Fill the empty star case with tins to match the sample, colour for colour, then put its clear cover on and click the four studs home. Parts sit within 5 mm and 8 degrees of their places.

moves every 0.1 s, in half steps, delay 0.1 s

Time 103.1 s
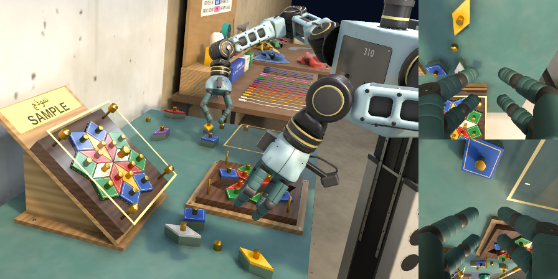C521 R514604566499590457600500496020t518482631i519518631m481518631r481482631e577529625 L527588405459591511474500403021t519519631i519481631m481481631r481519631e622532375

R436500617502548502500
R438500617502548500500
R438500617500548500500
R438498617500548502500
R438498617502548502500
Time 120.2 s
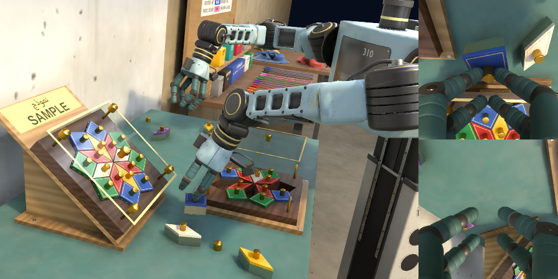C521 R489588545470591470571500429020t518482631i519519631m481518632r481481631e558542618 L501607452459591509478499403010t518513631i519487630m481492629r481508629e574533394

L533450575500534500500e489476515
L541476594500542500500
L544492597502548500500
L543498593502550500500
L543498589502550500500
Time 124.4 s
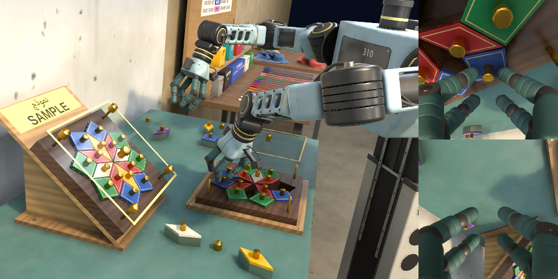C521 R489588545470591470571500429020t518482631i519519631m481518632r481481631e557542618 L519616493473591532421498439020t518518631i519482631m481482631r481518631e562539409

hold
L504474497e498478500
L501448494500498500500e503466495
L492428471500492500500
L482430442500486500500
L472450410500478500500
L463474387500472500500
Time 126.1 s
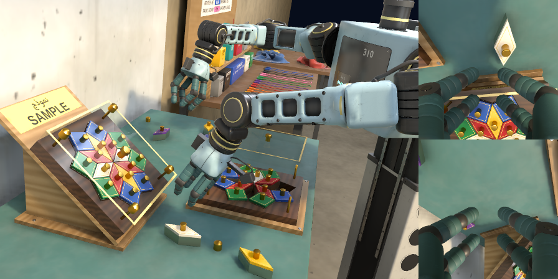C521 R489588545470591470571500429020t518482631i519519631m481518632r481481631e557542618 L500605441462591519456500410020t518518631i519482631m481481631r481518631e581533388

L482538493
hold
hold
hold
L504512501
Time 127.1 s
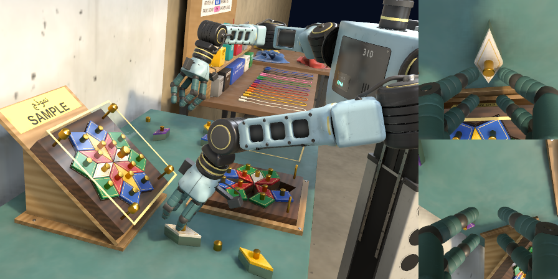C521 R489588545470591470571500429020t518482631i519519631m481518632r481481631e557542618 L495617436461591517461500408020t518518631i519482631m481481631r481518631e578538391

hold
Lt500495500i500505500m500505500r500496500
hold
Lt500495500m500505500
Lt500500499i500500499m500505500r500496501
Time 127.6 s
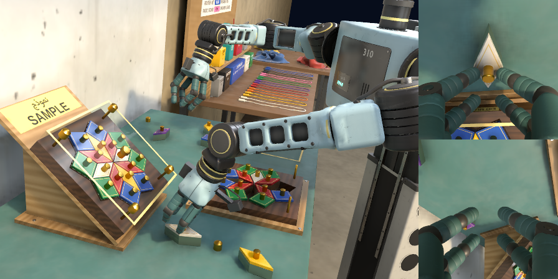C521 R489588545470591470571500429020t518482631i519519631m481518632r481481631e557542618 L496619436461591517461500408017t518516631i519483631m481483631r481517631e578539391

Lt500497498i500505498m500502499r500498499
Lt500495498i500507497m500504498r500497498
L502494500i500507498r500498498
L502472500m500502499
L504442499
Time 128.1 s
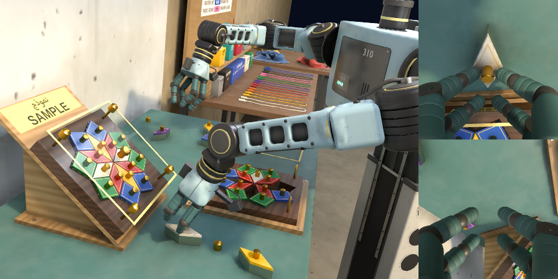C521 R489588545470591470571500429020t518482631i519519631m481518632r481481631e557542618 L496619436461591517461500408017t518516631i519483631m481489630r481511629e578539391

L511414496
L522404496500502500500e529454480
L537422511500516500500e527462482
L547448531500530500500e524476485
L553476549500542500500
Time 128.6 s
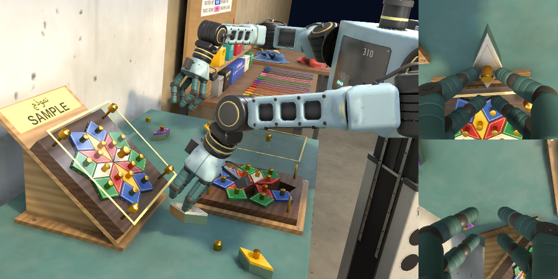C521 R489588545470591470571500429020t518482631i519519631m481518632r481481631e558542618 L498604436461590517459500409017t518515631i519482631m481490629r481511629e582532387

L551490559500548498500
L549498561500550498500
L549500561500550498500
L551500561500550500500
L551498559502550500500
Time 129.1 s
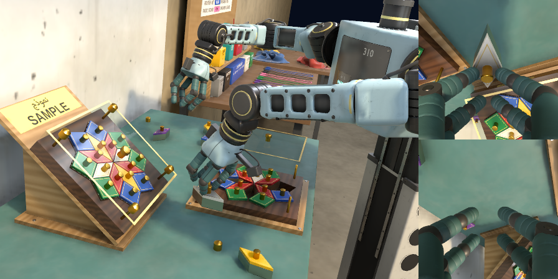C521 R489588545470591470571500429020t518482631i519519631m481518632r481481631e557542618 L508601448469591528432500426017t518515631i519482632m481490629r481511629e584531386

L551498559502550500500
R502498500 L551498559502550500500
L551500559500550500500
L551500561500550500500
L551500559500550500500
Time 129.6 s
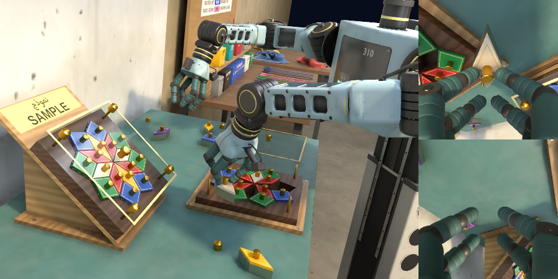C521 R489588545470591470571500429020t518482631i519519631m481518632r481481631e557542618 L519601460481591537411500455017t518515631i519482632m481490629r481511629e582533387

L551498559502548500500
L550498557502550500500e475500519
L550498557500550500500
L550500557500550500500
L550500557500548500500
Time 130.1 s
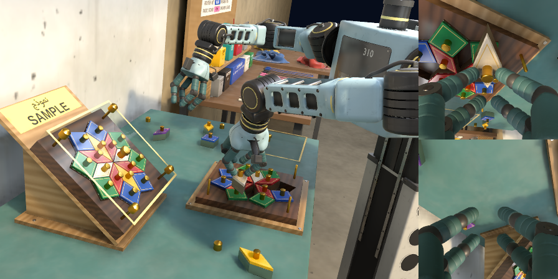C521 R489588545470591470571500429020t518482631i519519631m481518632r481481631e557542618 L528601472494591542401500485017t518515631i519482632m481490629r481511629e577533391

L550508557502548500500
L547518552500546500500
L537536540500534500500
L523546522500522500500
L512540510
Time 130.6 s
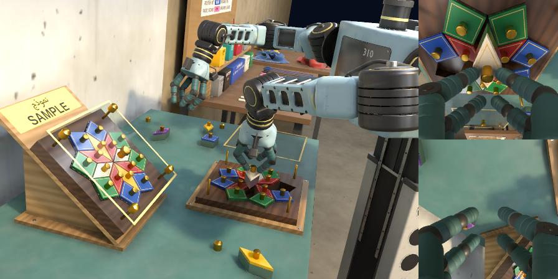C521 R489588545470591470571500429020t518482631i519519631m481518632r481481631e557542618 L539604484509591541403500522017t518515631i519482632m481490629r481511629e571535397

hold
hold
hold
hold
L499500496
L497500496500500498500
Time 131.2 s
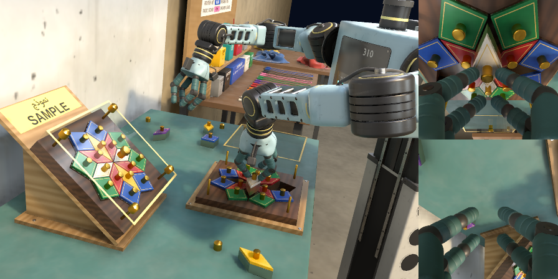C521 R489588545470591470571500429020t518482631i519519631m481518632r481481631e557542618 L540609486511591541404500526017t518515631i519482632m481490629r481511629e569538399

L497502496
L500504498
L502508498
L504512497
L504520499
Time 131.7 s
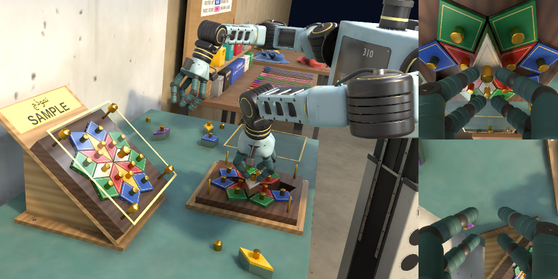C521 R489588545470591470571500429020t518482631i519519631m481518632r481481631e557542618 L539610485512591540404501526017t518515631i519482632m481490629r481511629e569539399

L504528499
L502530498
L502526498
L502520498
L504514499t500496499
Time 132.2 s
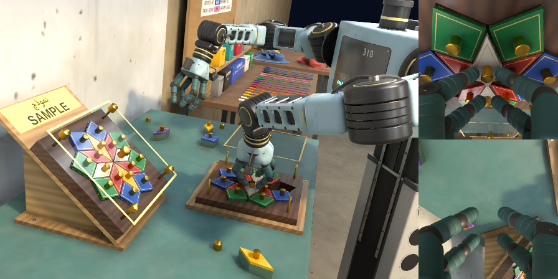C521 R489588545470591470571500429020t518482631i519519631m481518632r481481631e557542618 L539614485512591540404501526017t518515631i519482632m481490629r481511629e569541400

Lt500498499i500505498m500498501r500502501
Lt500501499i500502499m500494501r500505501
L502500498t500503500i500499500m500492502r500507502
Lt500503500m500493501
Li500498500r500504501
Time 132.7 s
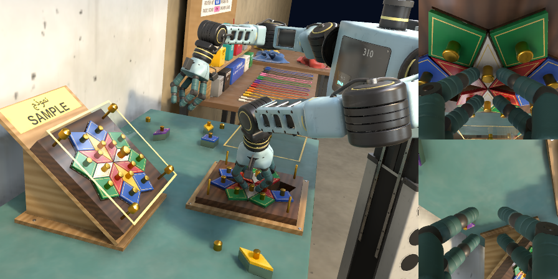C521 R489588545470591470571500429020t518482631i519519631m481518632r481481631e557542618 L539617485512591540404501526017t518517631i519483631m481486630r481514630e569542400

Lt500503500
Lt500503501
hold
Lt500503501
Li500498500
Lt501504501
hold
L502488500
L502466498i500498501
L502438498i500500501
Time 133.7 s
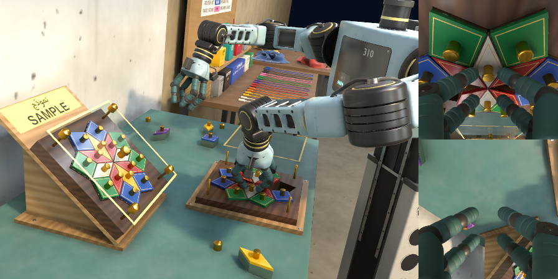C521 R489588545470591470571500429020t518482631i519519631m481518632r481481631e557542618 L539616485512591540404501526021t519518631i519481631m481482631r481518631e569542400

L502414500t500499500
Re498500498 L502408500t499498500i500501500e507454493
L504416501
L504438499
hold
